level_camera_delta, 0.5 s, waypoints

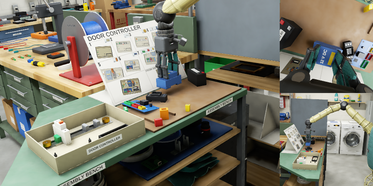R 75 390 1255, 0 100 0, -75 0 -66, 46. Camera 487, -3 35 94, 100 10 0

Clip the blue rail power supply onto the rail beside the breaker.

R421436431533459522490
